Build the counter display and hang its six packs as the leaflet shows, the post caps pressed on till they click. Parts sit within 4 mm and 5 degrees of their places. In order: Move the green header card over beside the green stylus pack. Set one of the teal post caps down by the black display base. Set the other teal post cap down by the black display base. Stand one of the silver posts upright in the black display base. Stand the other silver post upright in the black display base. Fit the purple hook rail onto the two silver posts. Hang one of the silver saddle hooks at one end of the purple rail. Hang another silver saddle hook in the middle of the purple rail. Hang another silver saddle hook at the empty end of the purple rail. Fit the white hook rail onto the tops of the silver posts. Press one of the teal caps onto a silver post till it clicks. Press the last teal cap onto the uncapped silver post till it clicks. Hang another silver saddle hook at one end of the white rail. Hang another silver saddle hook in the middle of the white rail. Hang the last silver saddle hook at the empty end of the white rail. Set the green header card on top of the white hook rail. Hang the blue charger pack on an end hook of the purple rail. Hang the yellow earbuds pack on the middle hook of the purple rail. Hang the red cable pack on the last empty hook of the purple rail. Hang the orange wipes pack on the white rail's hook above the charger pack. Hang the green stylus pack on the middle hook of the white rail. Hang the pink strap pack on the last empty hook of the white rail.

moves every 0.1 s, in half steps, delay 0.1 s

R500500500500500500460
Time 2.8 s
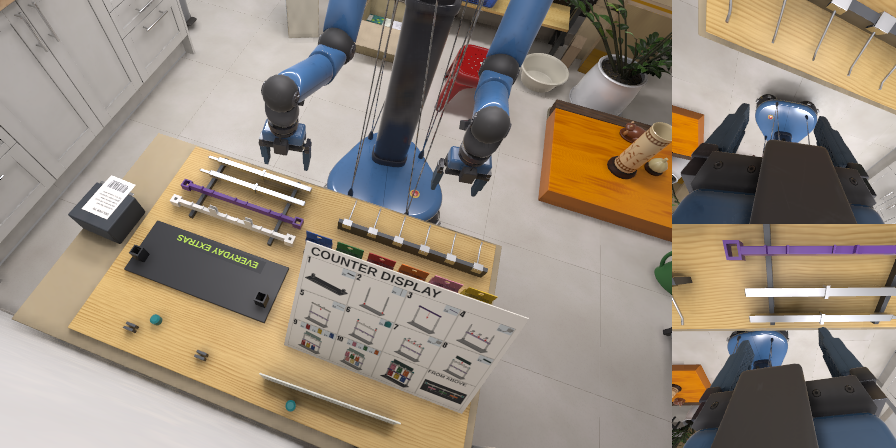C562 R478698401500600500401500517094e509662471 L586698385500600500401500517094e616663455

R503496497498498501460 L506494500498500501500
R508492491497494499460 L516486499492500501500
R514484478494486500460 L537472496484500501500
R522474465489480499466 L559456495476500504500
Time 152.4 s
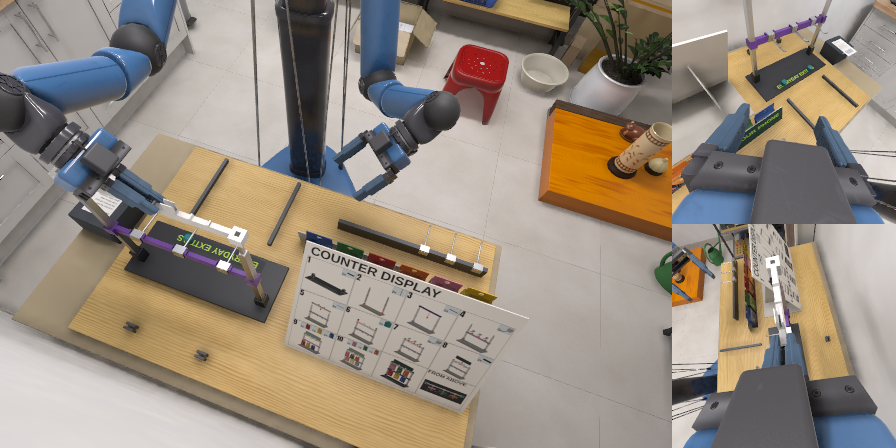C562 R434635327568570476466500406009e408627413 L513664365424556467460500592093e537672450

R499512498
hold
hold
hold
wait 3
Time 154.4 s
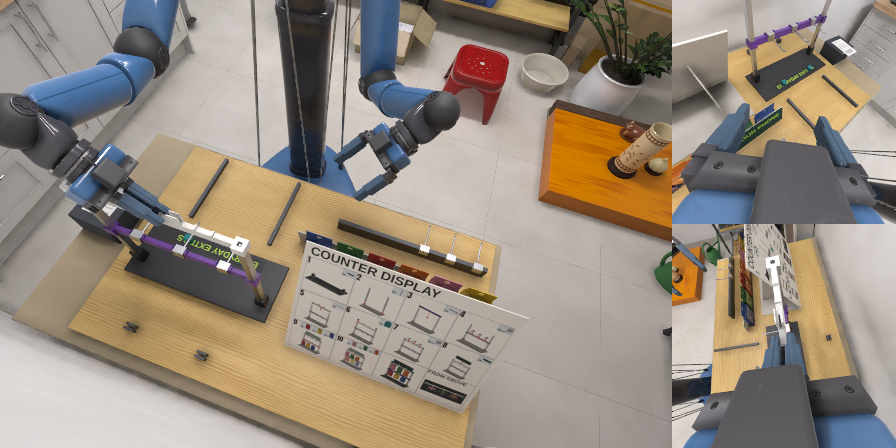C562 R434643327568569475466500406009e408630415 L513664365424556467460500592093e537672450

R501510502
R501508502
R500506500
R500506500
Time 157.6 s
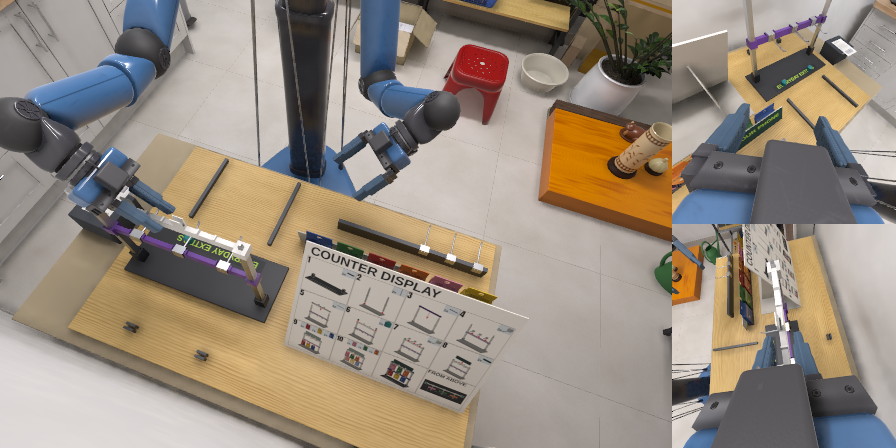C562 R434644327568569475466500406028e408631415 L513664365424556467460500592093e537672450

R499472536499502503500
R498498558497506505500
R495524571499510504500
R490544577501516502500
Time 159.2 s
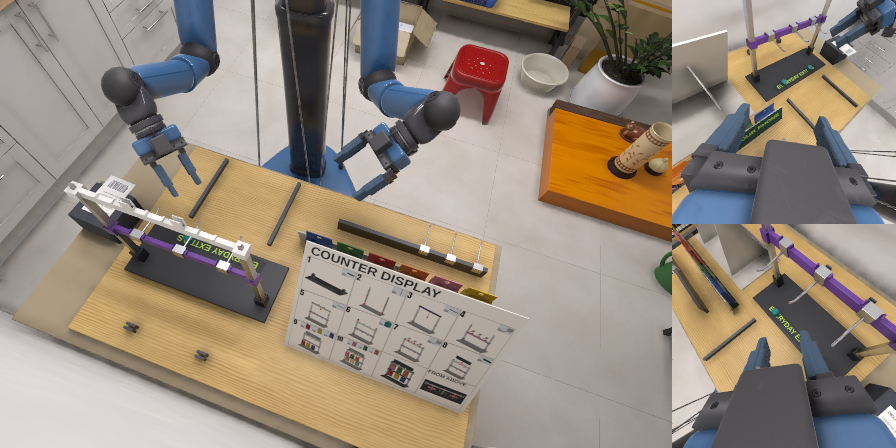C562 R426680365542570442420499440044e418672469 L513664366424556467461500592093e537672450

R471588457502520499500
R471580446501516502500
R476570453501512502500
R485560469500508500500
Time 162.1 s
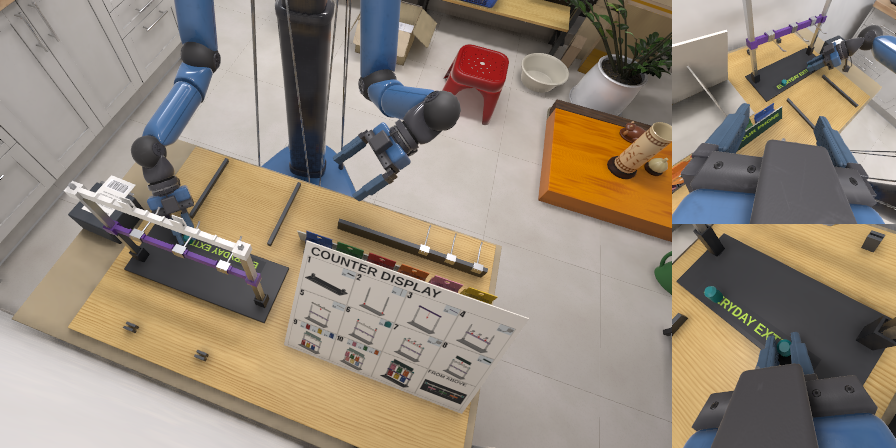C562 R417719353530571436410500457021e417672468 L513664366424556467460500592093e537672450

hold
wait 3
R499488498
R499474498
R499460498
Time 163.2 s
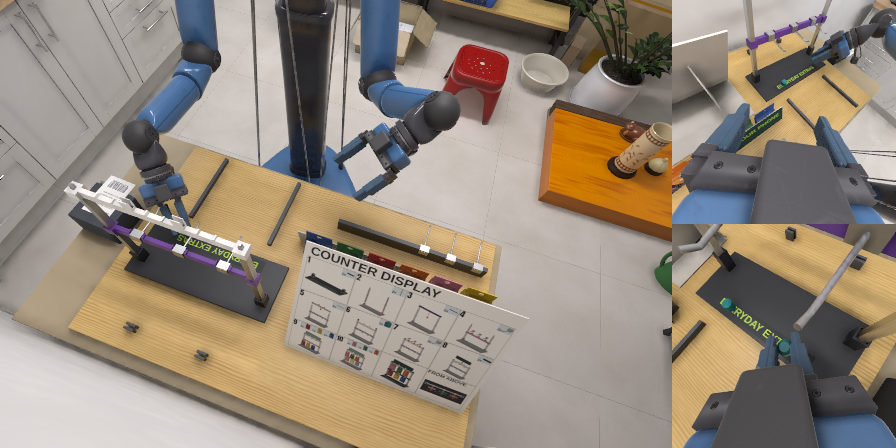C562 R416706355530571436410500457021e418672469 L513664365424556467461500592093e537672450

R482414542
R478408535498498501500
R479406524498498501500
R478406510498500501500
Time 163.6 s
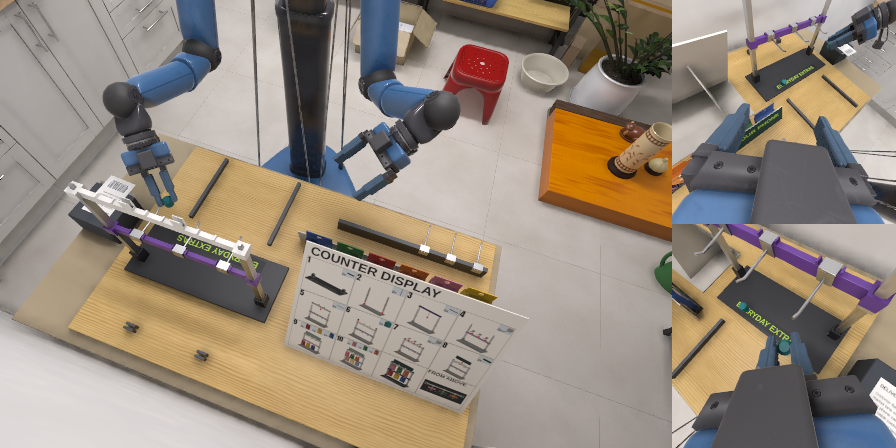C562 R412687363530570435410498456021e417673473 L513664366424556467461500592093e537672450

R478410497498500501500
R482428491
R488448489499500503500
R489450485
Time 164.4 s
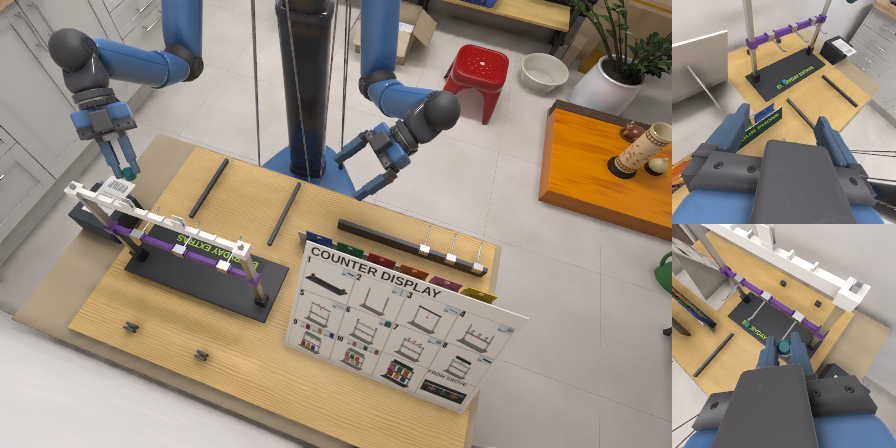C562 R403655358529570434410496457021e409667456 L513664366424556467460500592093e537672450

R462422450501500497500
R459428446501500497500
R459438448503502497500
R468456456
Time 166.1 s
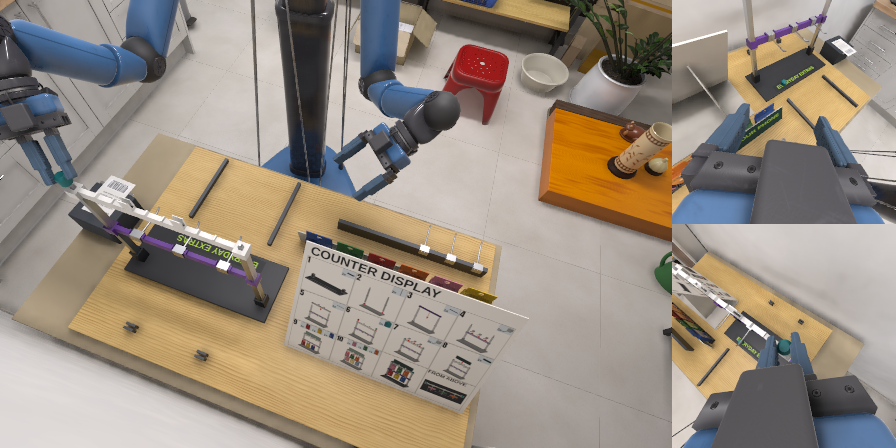C562 R390637341530571436410500457021e397648433 L513664365424556467460500592093e537672450

R500510500499500498500
R501510502
R501510502
R500508500
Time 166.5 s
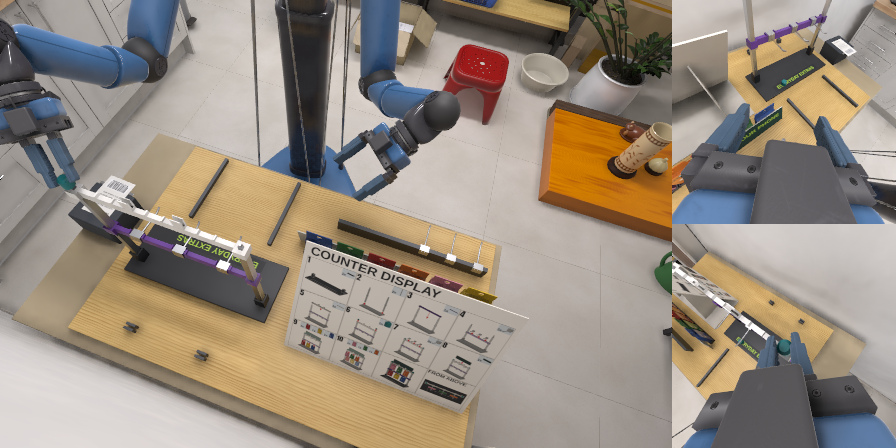C562 R390640341531571436410501457021e397650434 L513664365424556467460500592093e537672450

R500508500
R500510500
R500510500
R500510500
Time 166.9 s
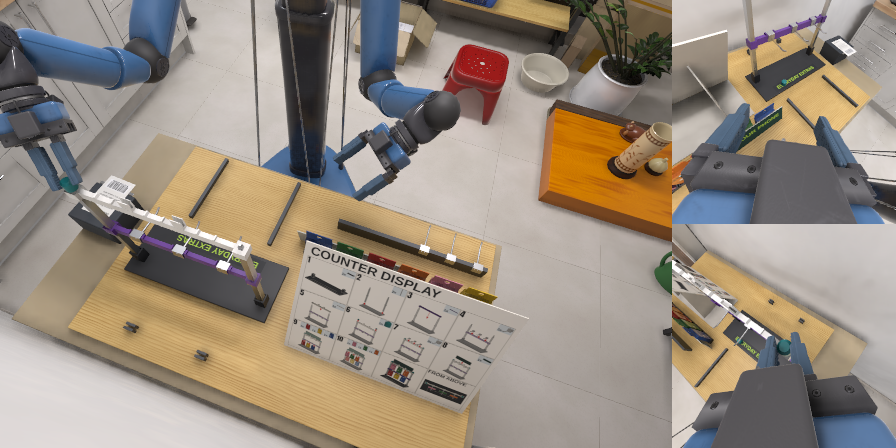C562 R390642341531570436410501457021e397650435 L513664366424556467460500592093e537672450

R500514500
R499518498
R499522496
R498526494
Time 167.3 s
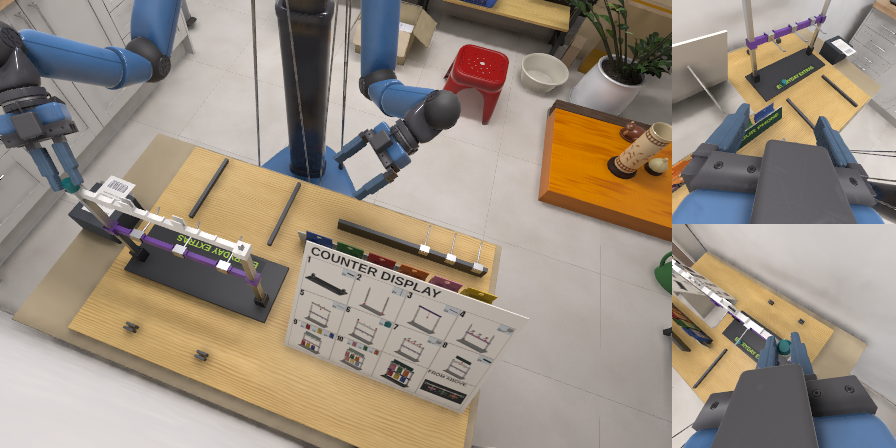C562 R390642341531570435410500457021e398651436 L514664366424556467461501592093e537672450

R498530494
R498534494
R498536494
R498538494
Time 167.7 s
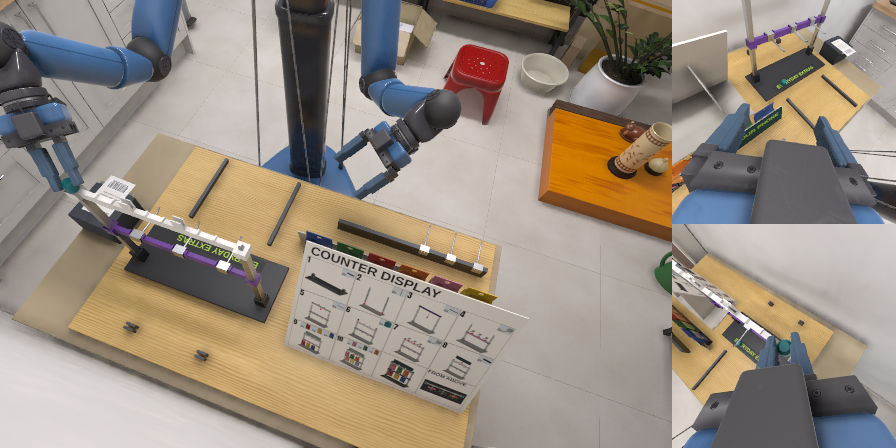C562 R390642341531569434410499457021e398651436 L514664366424556467460501592093e537672450

R498540494
R498540494
hold
hold
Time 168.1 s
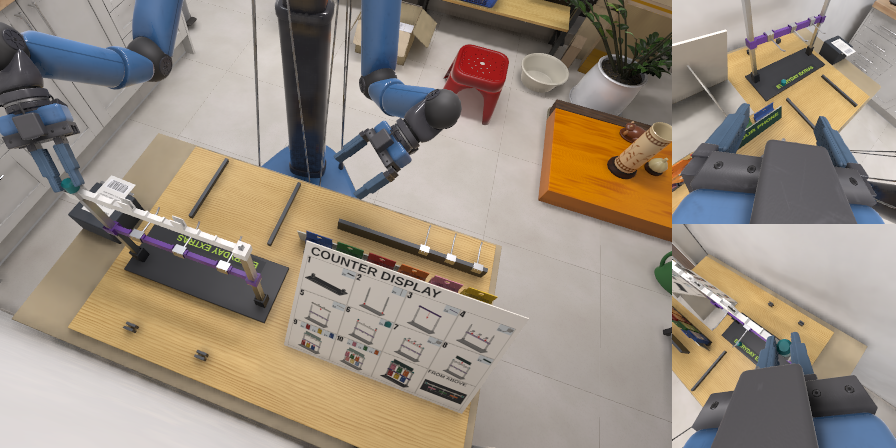C562 R390642341531568433409499457021e398652436 L514664366424556467460501592093e537672450

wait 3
R498526494504500501500
R499514496
R499508496502500499500
R501502496500500500517
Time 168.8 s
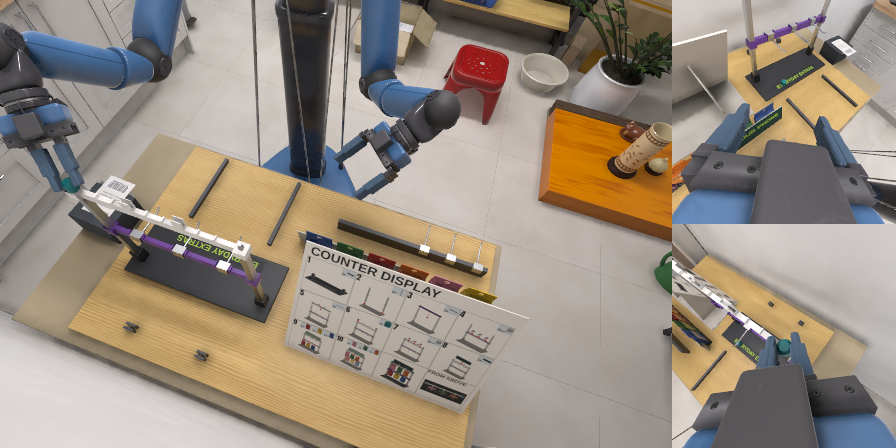C562 R390642341531568434410500457021e398652436 L514664366424556467460501592093e537672450

hold
hold
hold
R500500500
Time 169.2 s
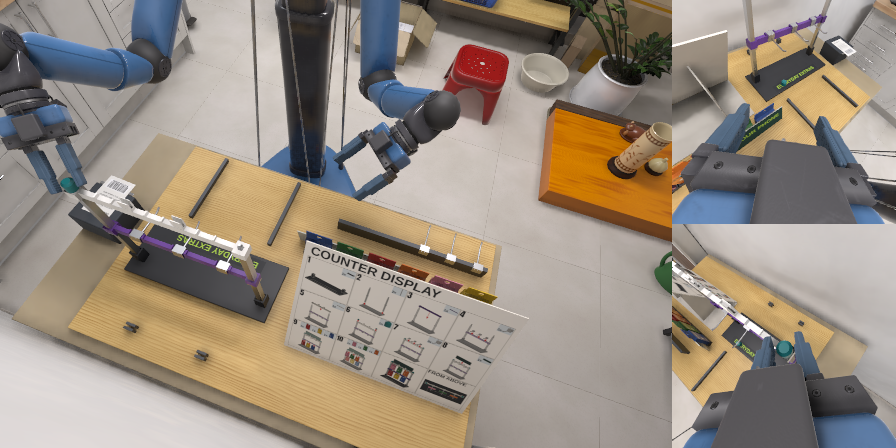C562 R390643340531568434409500457037e398652436 L513664366424556467461500592093e537672450

hold
R500498500
R501486502
R501472502500500500506
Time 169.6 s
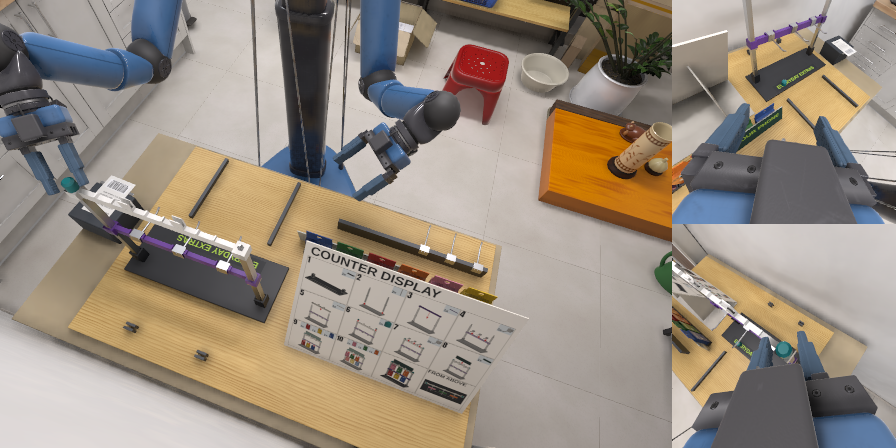C562 R390642340531568434410500457038e398652436 L513664365424556467460500592093e537672450

R505458503
R513454502498500501500
R534472506497502505500
R556494509494506508500
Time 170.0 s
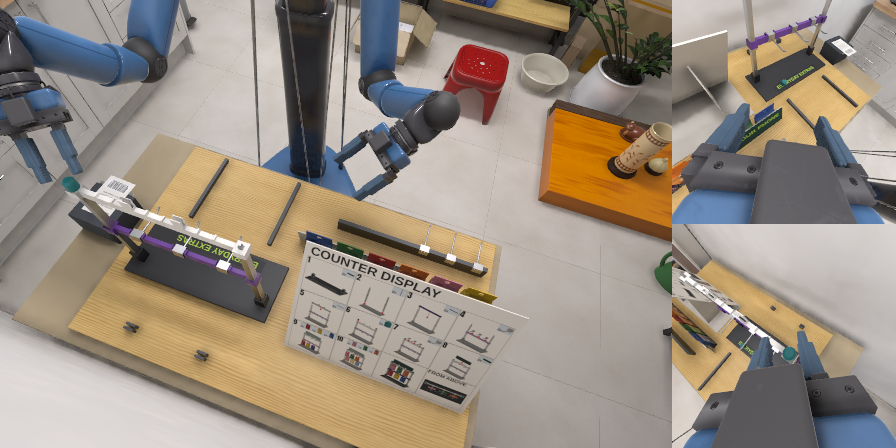C562 R392634341530568433409498458043e397649433 L513664365424556467460500592093e537672450

R576516512496504508500
R587530515499502509500
R580538513501500508500
R567540511504496505500
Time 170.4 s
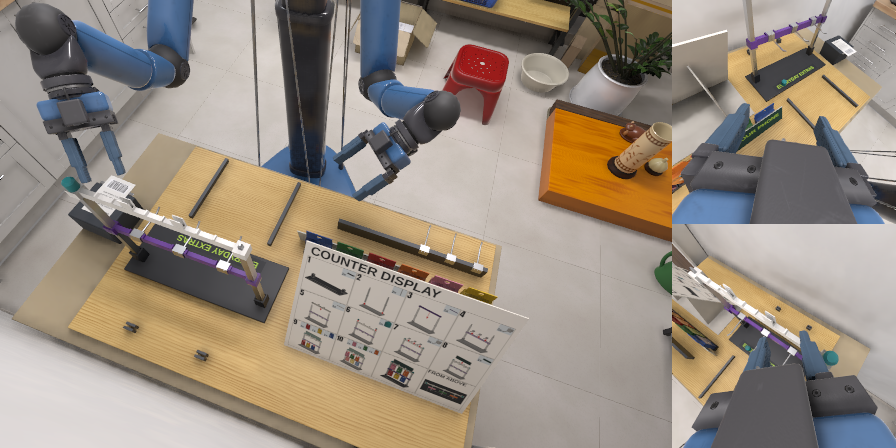C562 R409638343524568431409491460044e407655436 L513664366424556467460500592093e537672450

R549534507505496503500
R535528505504496501500
R542538505506496500500
R555552507507496502500
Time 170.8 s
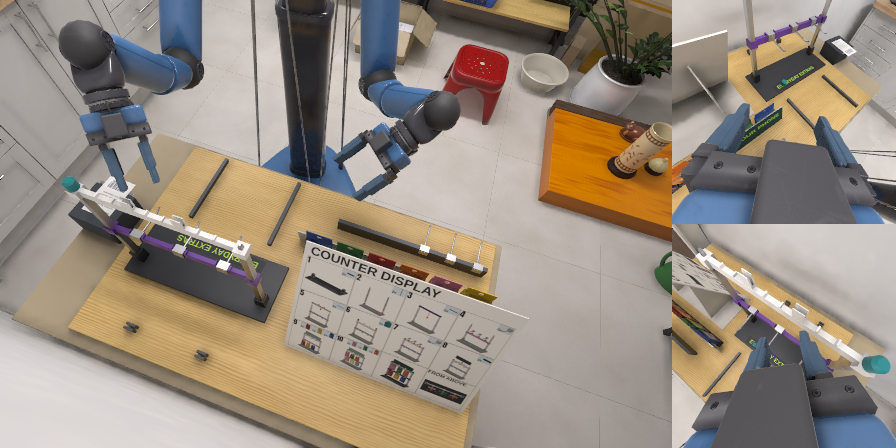C562 R420646344524571434410491457044e414658440 L513664365424556467461500592093e537672450

R566564507505498503500
R567570505503500503500
R556566504503502503500
R544554504
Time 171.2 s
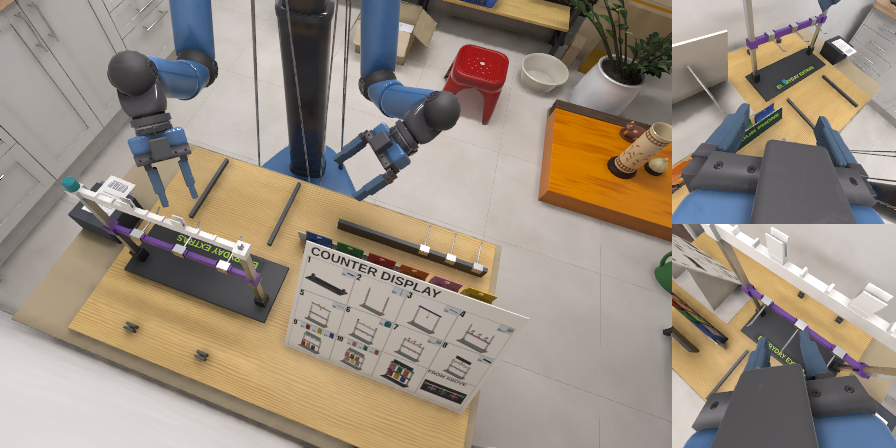C562 R434660345523574437411491456044e421663446 L513664366424556467460500592093e537672450

R535544503501502502500
R530542501
R535554499500504500500
R546572497503504501500
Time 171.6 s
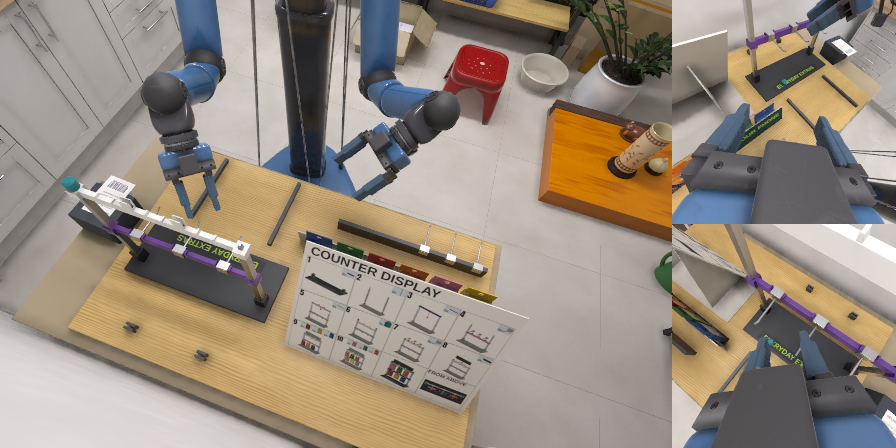C562 R442671345521575437410490458044e425665451 L513664366424556467460500592093e537672450

R547586495506502500500
R543594490508500497500
R534596482511498496500
R525594479513498496500
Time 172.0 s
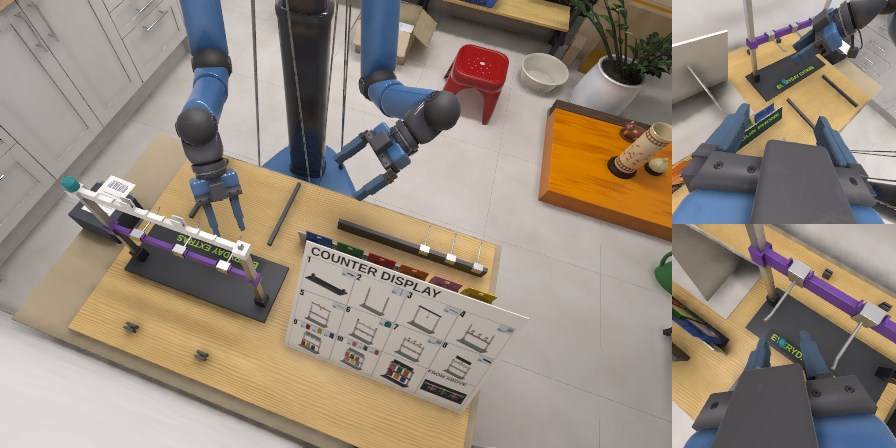C562 R451690343521578441409493459044e428667454 L513664366424556467460500592093e537672450

R513584481511498494500
R508570487507498496500
R503550495
R502532499
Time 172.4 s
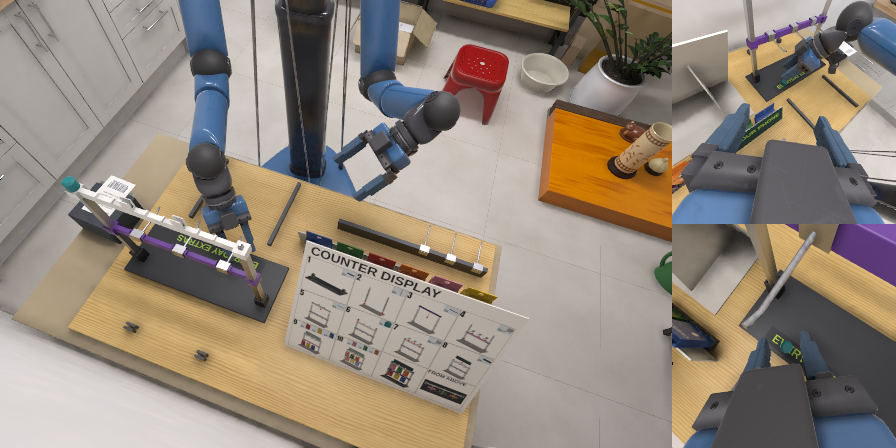C562 R454708339524581447410499457044e429665450 L513664365424556467460500592093e537672450

R500514500500500500500
hold
hold
R500500500
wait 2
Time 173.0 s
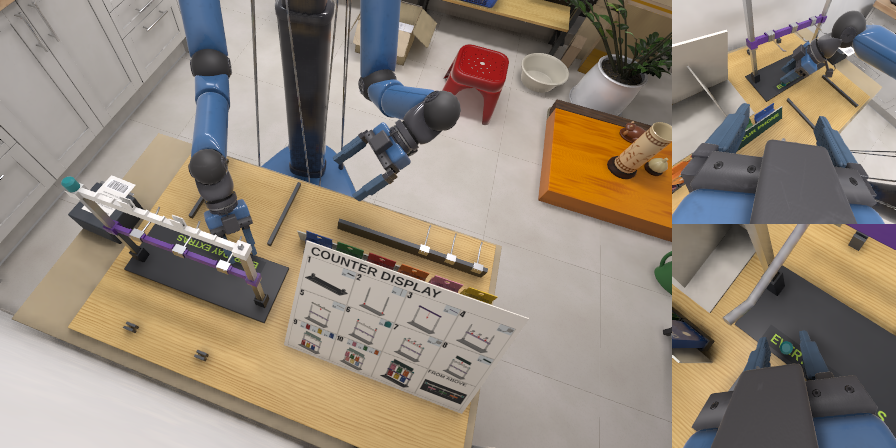C562 R454711339524581447410499457044e429665449 L513664365424556467460500592093e537672450

hold
R498508501
R498520501
R500528500
R500532500
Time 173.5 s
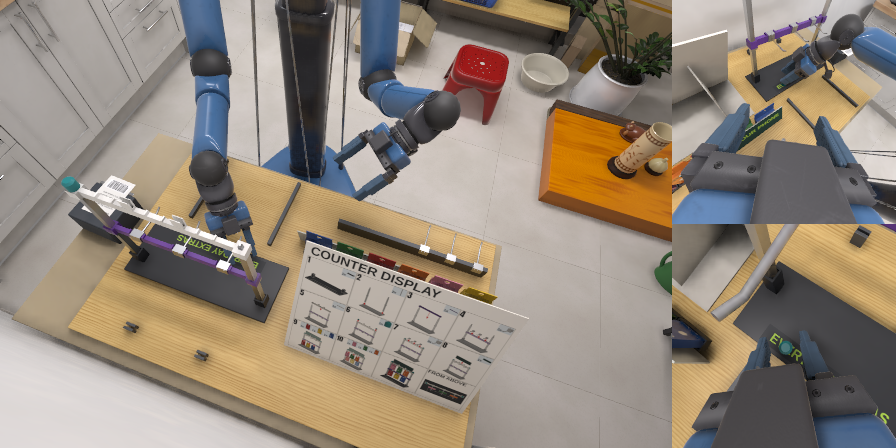C562 R454713339524581447410499457044e429665449 L513664366424556467460500592093e537672450

R500528500
R500522500
hold
R501502502
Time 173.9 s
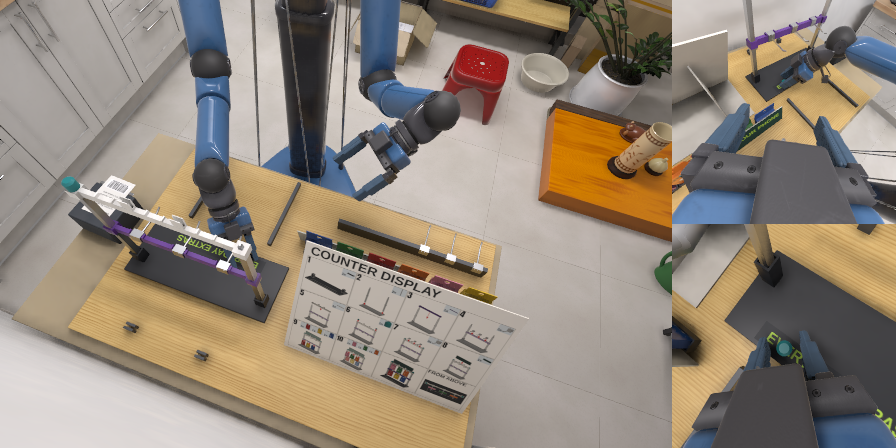C562 R454720339525581447410499457044e429664449 L513664365424556467460500592093e537672450

hold
R498500501502500499460
R498500501500500500460
R500500500500500500460
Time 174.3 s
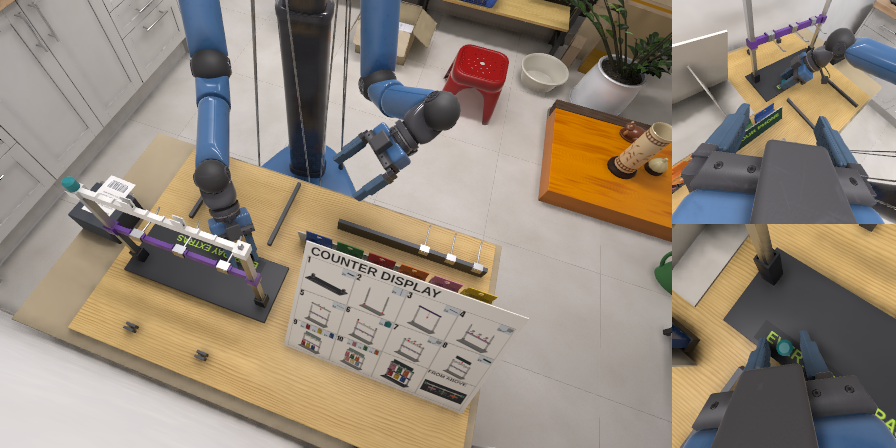C562 R454720339525582448410500457044e429664449 L513664366424556467460500592093e537672450

R501500502500500500462
R500498500
hold
hold
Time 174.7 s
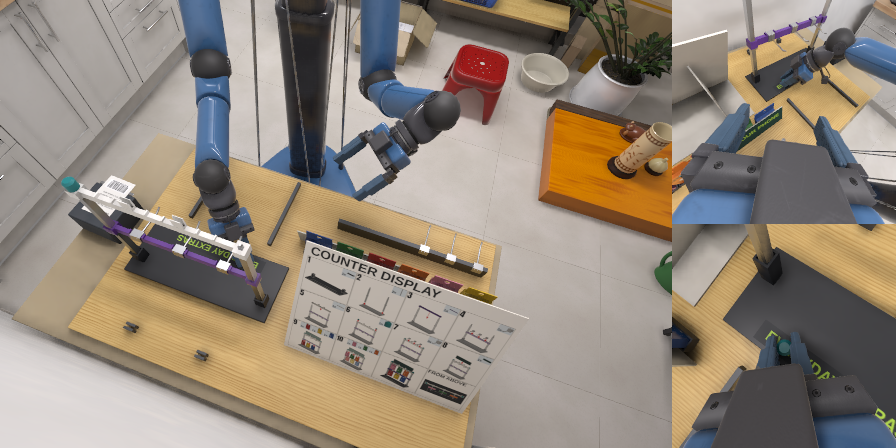C562 R454720339525581447410500457021e429664449 L513664366424556467460500592093e537672450

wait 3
R500488500
R499474498
R500460500
R503450503
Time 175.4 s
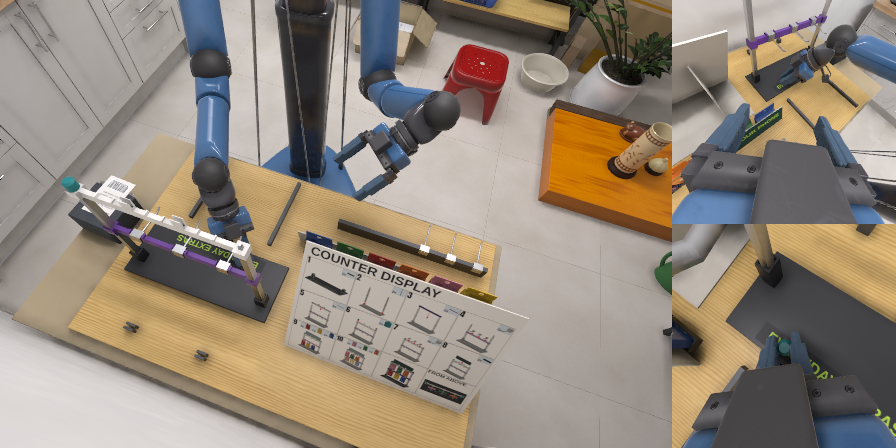C562 R454717339525581447410499457021e429664449 L513664365424556467460500592093e537672450

R514442510
R523434518503500501500
R532424527
R539416529503498503500
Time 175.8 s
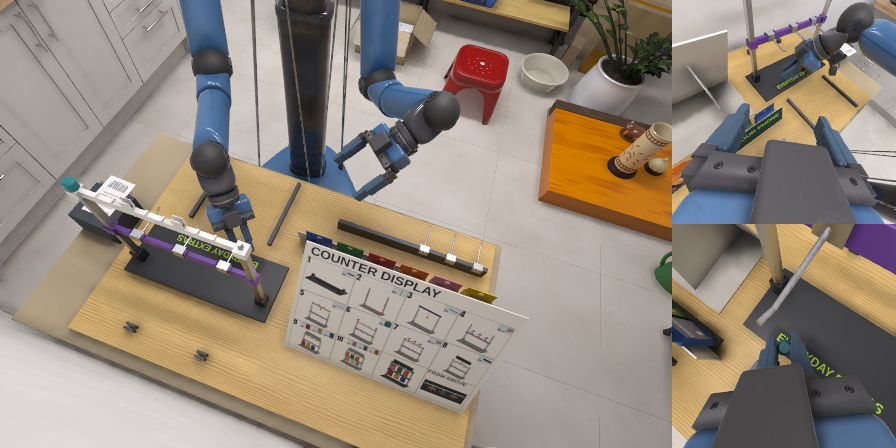C562 R457705341524582448410499457021e430665450 L513664365424556467461500592093e537672450

R541410520
R538404506
R532406494
R524412483500500500500
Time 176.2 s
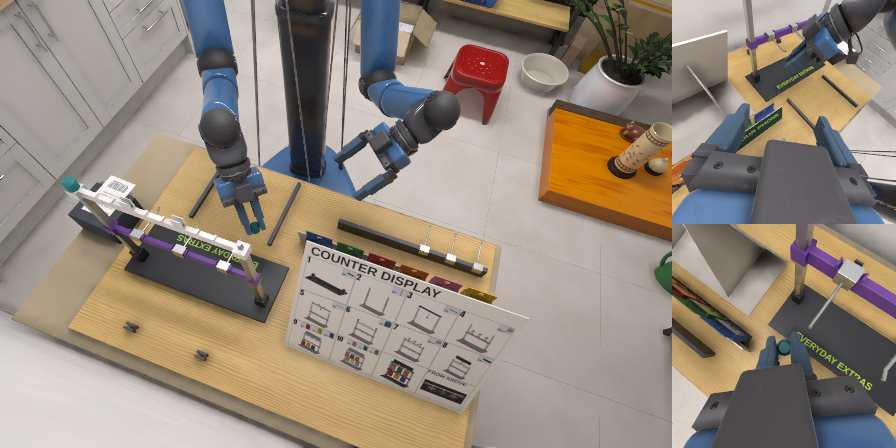C562 R466685345523583449410499457021e434663448 L513664366424556467461500592093e537672450

R516430480
R513446481499500498500
R510452480
R509446476497500499500
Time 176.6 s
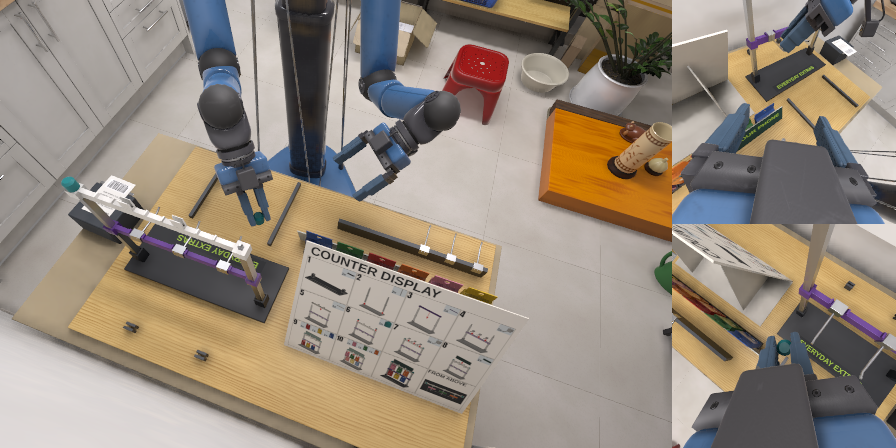C562 R470669341524583449410499457021e437658440 L513664365424556467460500592093e537672450

R509430463
R507418451
R502416442499500498500
R495420436
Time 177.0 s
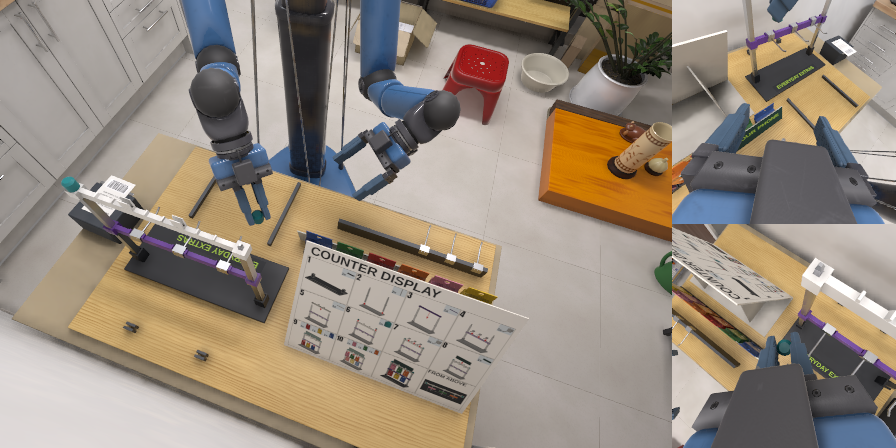C562 R471654333524582448410499457021e440648429 L513664366424556467460500592093e537672450

R490428432499502498500
R484436434
R487456448
R492476463
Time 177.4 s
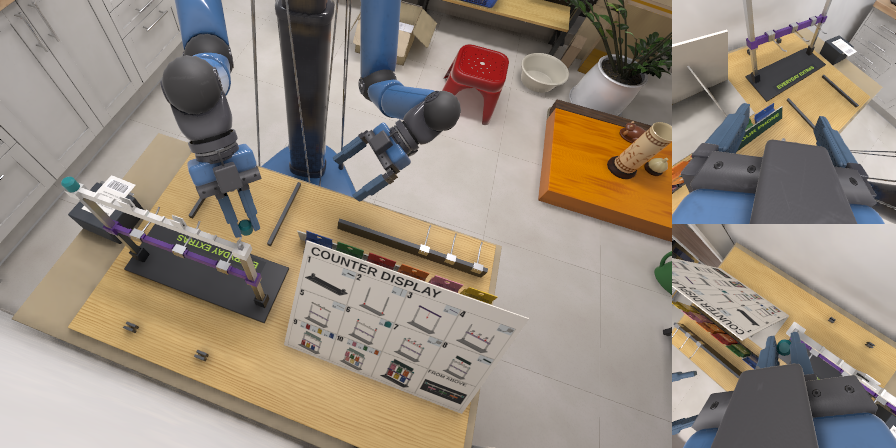C562 R469638319525582448410500457021e440632416 L513664365424556467460500592093e537672450

R495500479
R497514491
R499514498
hold
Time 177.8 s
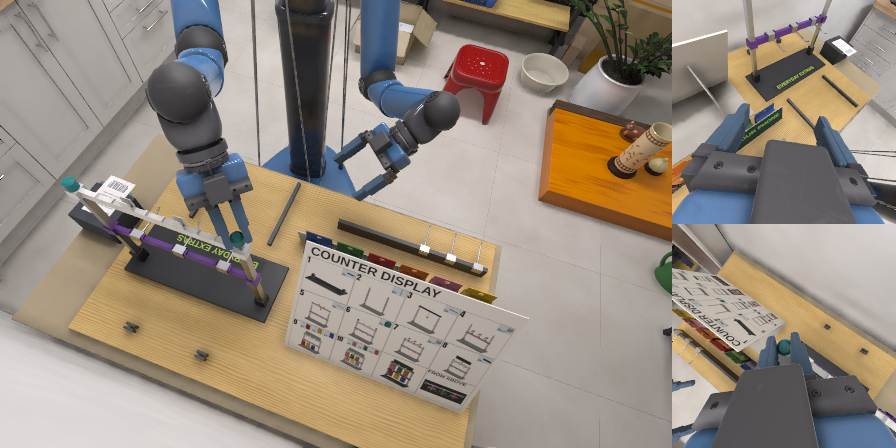C562 R468637313525582448410500457021e439627413 L513664365424556467460500592093e537672450

hold
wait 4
R500502500
R498506501
R498508501
